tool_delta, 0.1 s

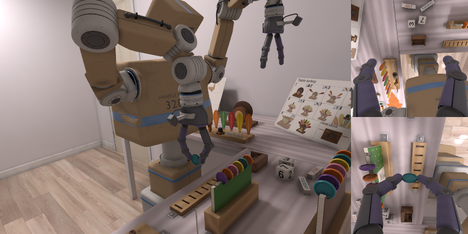R 34 265 580, 0 100 0, -70 0 71, 27, tips 0 -22 146, 0 22 146. L 338 41 819, 0 100 0, -71 0 -70, 126, tips 0 75 146, 0 -74 147. Base. Camera 424, -2 25 97, 100 8 0

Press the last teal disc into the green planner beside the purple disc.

R524460490500501500485t500506498i500491497 L500500500500500500500 B500500500
